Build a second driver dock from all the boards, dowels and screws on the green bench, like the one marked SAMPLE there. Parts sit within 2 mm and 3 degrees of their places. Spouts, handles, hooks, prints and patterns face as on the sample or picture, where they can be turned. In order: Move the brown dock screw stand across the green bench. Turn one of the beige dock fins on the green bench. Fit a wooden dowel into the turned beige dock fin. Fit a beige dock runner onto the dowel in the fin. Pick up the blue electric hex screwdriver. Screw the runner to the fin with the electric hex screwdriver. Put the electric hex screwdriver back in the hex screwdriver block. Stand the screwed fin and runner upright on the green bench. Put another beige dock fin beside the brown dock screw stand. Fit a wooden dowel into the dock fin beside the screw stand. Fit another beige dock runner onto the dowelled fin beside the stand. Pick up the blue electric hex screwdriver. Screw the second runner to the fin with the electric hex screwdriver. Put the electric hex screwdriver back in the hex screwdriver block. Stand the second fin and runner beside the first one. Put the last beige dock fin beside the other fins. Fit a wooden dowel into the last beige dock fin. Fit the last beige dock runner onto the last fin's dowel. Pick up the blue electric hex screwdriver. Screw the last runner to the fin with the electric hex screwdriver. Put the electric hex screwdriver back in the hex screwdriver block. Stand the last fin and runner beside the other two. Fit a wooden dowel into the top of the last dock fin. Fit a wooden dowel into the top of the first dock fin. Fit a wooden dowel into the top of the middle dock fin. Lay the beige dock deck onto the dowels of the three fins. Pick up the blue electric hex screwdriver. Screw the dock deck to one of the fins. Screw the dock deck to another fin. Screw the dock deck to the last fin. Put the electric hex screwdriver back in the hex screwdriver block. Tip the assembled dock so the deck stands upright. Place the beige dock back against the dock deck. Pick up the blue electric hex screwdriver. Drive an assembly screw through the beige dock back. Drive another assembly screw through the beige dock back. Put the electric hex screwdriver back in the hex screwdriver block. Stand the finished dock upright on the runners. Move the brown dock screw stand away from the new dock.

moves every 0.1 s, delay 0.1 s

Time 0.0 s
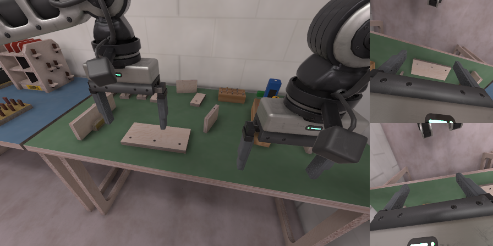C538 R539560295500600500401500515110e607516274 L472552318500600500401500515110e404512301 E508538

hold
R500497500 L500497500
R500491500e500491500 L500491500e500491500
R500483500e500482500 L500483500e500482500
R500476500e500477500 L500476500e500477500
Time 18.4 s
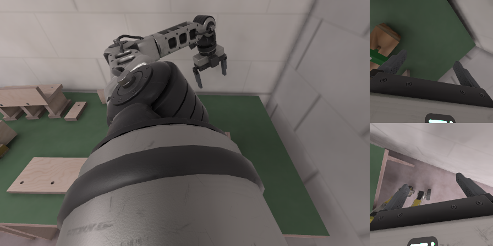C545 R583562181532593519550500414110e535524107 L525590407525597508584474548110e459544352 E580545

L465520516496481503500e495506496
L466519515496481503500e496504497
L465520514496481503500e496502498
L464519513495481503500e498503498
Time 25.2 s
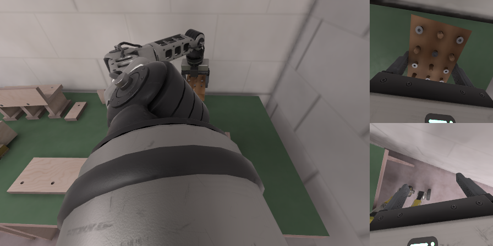C545 R583562181532593518550500414110e535524107 L513600415509598518597495478090e459546352 E580545

L517491492503519502500
L517491492503519502500
L517492492503519503500e504499502
L518492491503519503500
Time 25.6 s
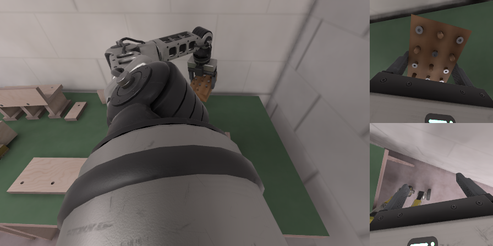C545 R583562181532593518550500414110e535524107 L521597412511597520587500451090e461544353 E580545

L517492490503519503500
L517492490503519502500
L517493490502519502500
L517493490502519503500
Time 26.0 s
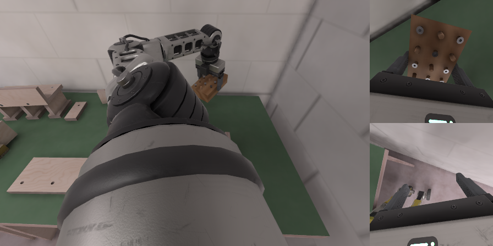C545 R583562181532593518550500414110e535524107 L528595408513597520570506429090e463542354 E580545

L517492489503519503500
L516492489503519503500e505499502
L516493489503519503500
L516494489502519503500
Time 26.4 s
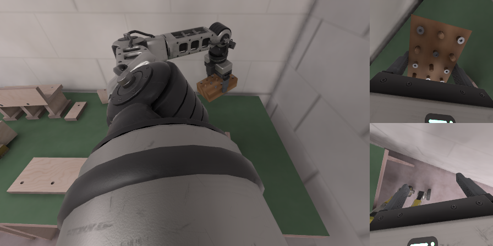C545 R583562181532593518550500414110e535524107 L535592403514597520547512412090e465541356 E580545

L516495488502519503500
L516494487503519503500
L512495490502515502500
L506496495501508501500
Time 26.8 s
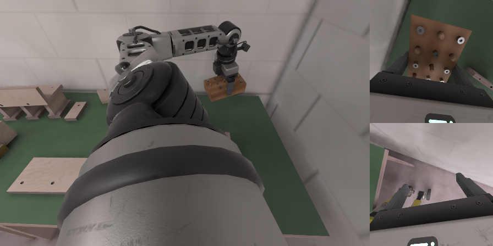C545 R583562181532593518550500414110e535524107 L542591399515597520521516404090e468538357 E580545

hold
hold
hold
hold
L506497495501507501500
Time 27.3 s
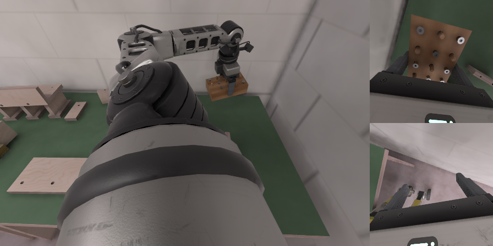C545 R583562181532593518550500414110e535524107 L542591398515597520520516403090e468538357 E580545

L513495489502516502500
L516494486503520503500
L516494486503519503500
L515495486503519503500
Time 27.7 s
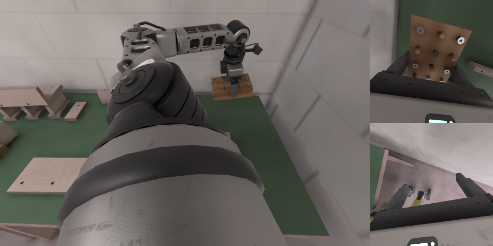C545 R583562181532593518550500414110e535524107 L548589393516597519494520402090e471536358 E580545

L514495486502519503500
L514496486502519503500
L514496486503519503500
L514496486503519503500
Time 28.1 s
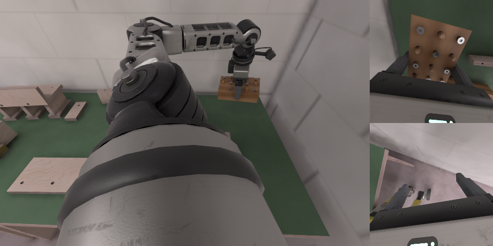C545 R583562181532593518550500414110e535524107 L554588388516597518466523409090e475534359 E580545

L514495485502519503500
L513496485502519503500
L513496485502519503500
L512497485502519503500
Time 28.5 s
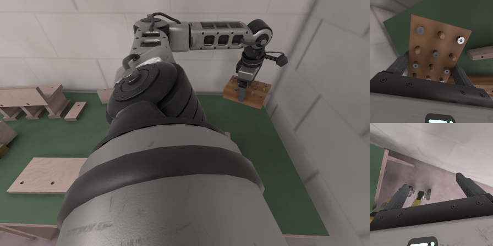C545 R583562181532593518550500414110e535524107 L560587381517597516441523423090e479532360 E580545

L513497484502519503500
L512497484502519503500
L512496484502520503500
L511497484502519503500
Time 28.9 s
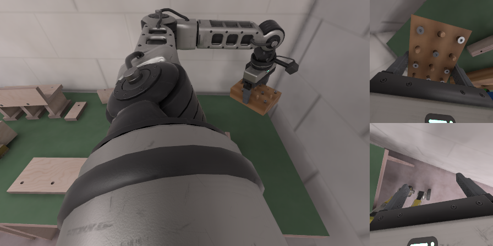C545 R583562181532593518550500414110e535524107 L565586375516598514420522444090e484530361 E580545

L511497484502519503500
L511498484502519503500
L511498483502519503500
Re499500500 L510498483502519503500e512491500
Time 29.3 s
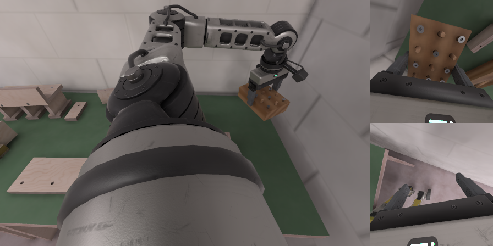C545 R583562181532593518550500414110e535524107 L570586368516598513407519469090e489528361 E580545

L509498483502519503500
L510497484502519502500
L509498483501520503500
L509498483501520503500
